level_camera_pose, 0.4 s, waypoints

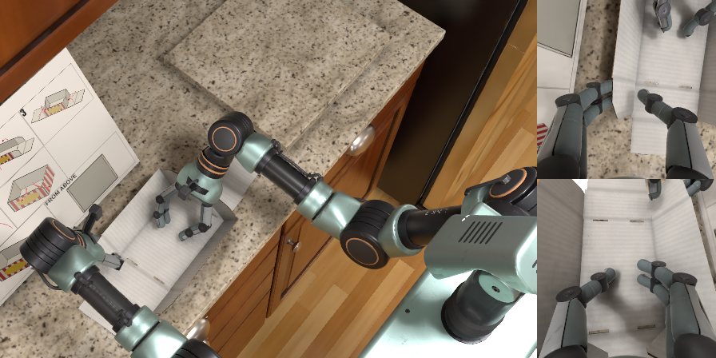R -96 1489 666, -45 77 -46, -81 -13 57, 29, tips 0 -24 146, 12 23 147, -12 22 146. L -227 1466 600, 23 91 34, 86 -3 -50, 31, tips 0 24 145, 12 -24 147, -12 -23 147. Base. Camera 2425, 5 89 46, 100 -6 0
R476872416455577454419487557029t500500500i500500500m500500500 L443866400523591534586497450031t500500500i500500500m500500500 B500500500

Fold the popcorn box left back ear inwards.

R476874416456577454419487557032i500501500m500503501 L448867392528582549586500450030i500502499m500499500
